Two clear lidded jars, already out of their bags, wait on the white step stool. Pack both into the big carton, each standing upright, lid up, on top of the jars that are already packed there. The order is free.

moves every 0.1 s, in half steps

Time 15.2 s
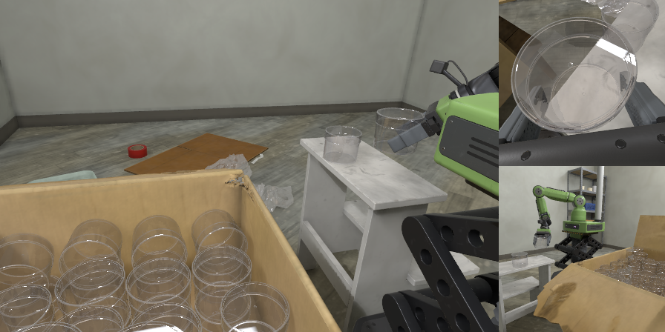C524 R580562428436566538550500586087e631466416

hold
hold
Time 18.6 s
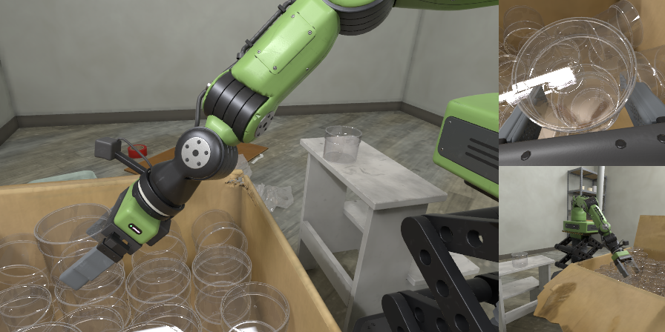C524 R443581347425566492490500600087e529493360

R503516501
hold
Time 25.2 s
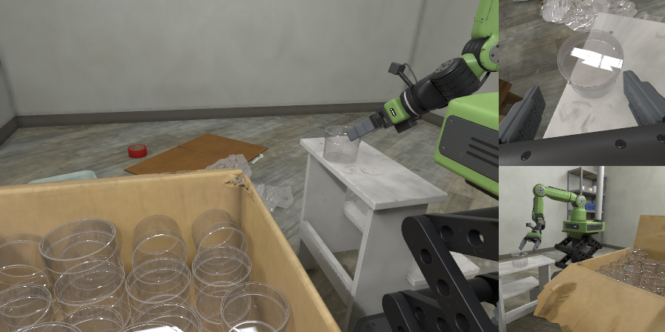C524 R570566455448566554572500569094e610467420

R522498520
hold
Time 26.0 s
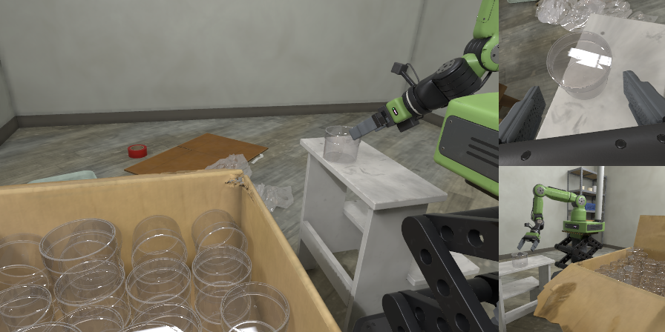C524 R571566456449566555573500568094e612467420

hold
hold
R497514503
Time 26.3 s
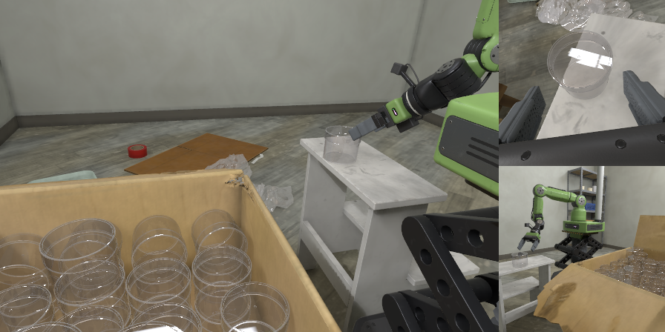C524 R571566456449566555573500568094e612467420

R494532506
R487548511
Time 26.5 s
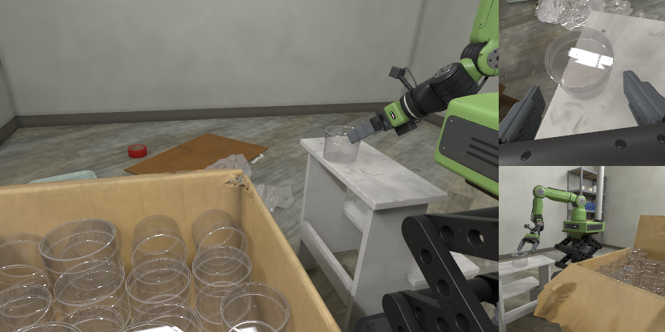C524 R570570457449566555573500568094e611471420

R483550517
R477546523
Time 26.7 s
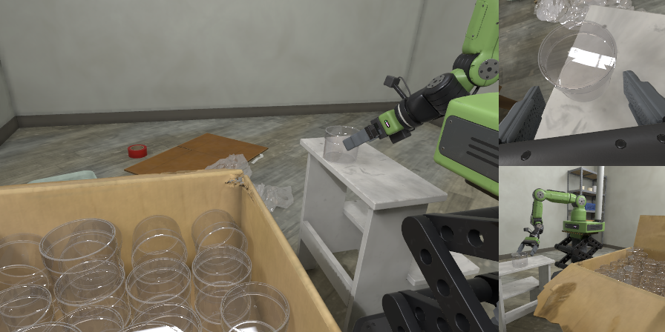C524 R569575459449566555573500568094e610476421

R474540527
R474534527
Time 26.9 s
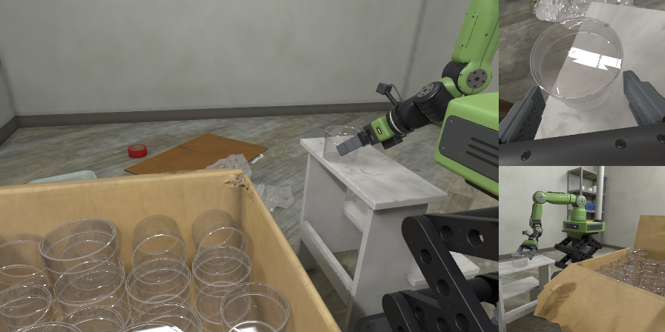C524 R566580462448566555573500568094e608480421

R477528523
R482520519
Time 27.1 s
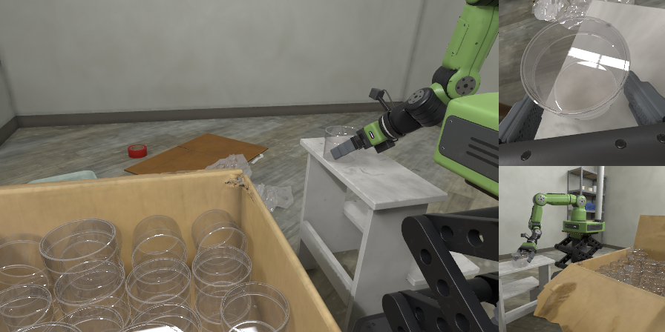C524 R563583464448566555573500568094e606484421

R488514513
R494506506
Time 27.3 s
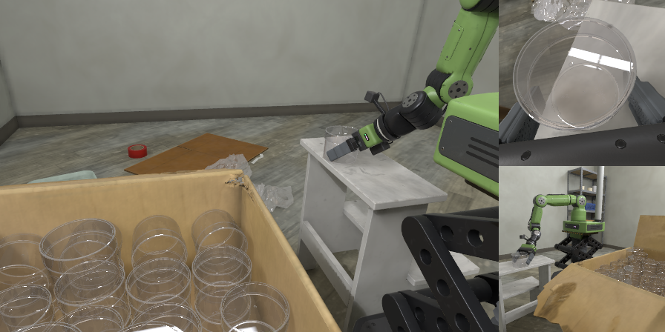C524 R562585466448566555573500568094e605486421

hold
R500498500
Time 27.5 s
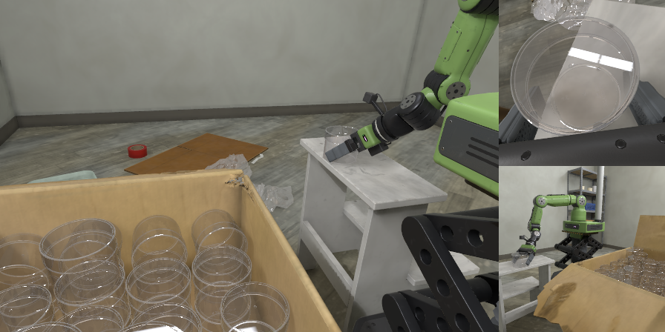C524 R561586466449566555573500568094e604486421

hold
R500498500502500499460
R500496500502500499460
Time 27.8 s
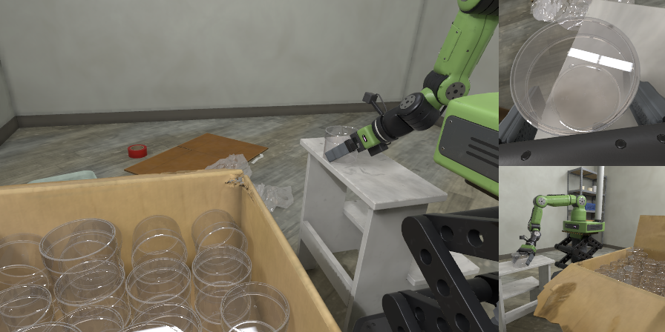C524 R561586467449566555573499568094e604487421

R501496497500500500460
R502496499500500500460
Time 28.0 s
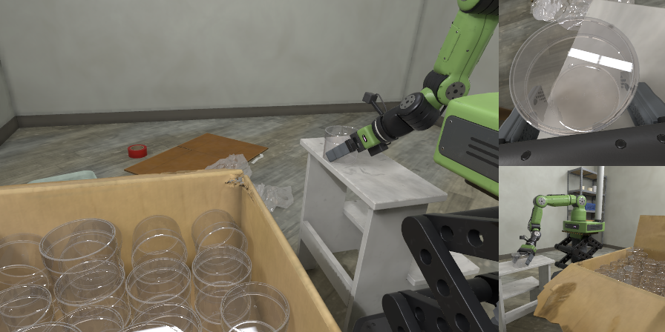C524 R561586466449566555573500568088e604486421

R502494499501500502490
R500478500501500502490
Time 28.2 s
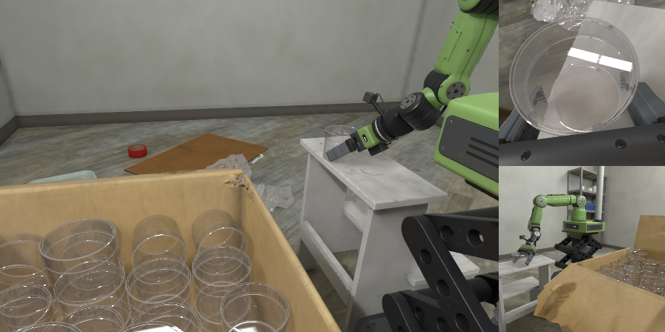C524 R562585466448565555573500568088e604486421

R501456497500500500490e494460502
R500434500
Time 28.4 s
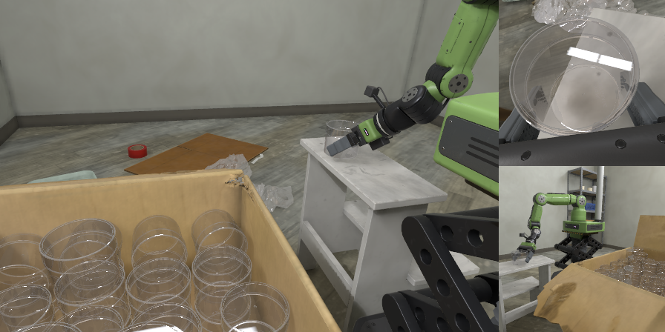C524 R562580466449566555573500568088e604483421

R500426500
R500426500
